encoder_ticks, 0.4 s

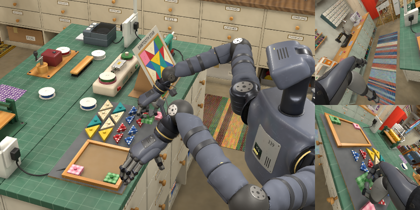R joints 77 119 -98 109 98 -33 -12, 314 -589 919, 0 0 -100, 100 -7 0, 2, tips 18 34 106, 19 57 108, 7 44 67, -9 40 59, -21 39 54. L joints 106 17 -78 96 70 -98 76, 535 -6 1171, 0 0 -100, -100 0 0, 96, tips 15 12 123, 21 -106 124, 4 -106 125, -13 -107 122, -28 -104 102. Torso joints 692. Camera 850 926 2064, -30 -78 -56, -94 35 1
2924,3407,933,3287,3159,1673,1911,2,18,34,106,19,57,108,7,44,67,-9,40,59,-21,39,54,3250,2241,1163,3146,2847,937,2913,96,15,12,123,21,-106,124,4,-106,125,-13,-107,122,-28,-104,102,692

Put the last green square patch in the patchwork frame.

2906,3218,1014,3228,2995,1616,2167,0,19,41,102,21,48,103,7,44,63,-10,41,56,-21,40,52,3250,2242,1164,3146,2847,937,2913,96,15,12,123,21,-106,124,4,-106,125,-13,-107,122,-28,-104,102,692
